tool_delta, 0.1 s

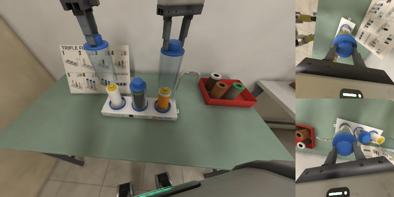R 83 118 345, 0 100 0, -93 0 -38, 47. L -176 106 362, 0 100 0, -10 0 99, 47. Base. Head -12 48. Camera 491, 0 74 67, 100 0 0

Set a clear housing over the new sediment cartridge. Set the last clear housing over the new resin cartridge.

R500500499500500500490 L500504507500500485490 B500500500
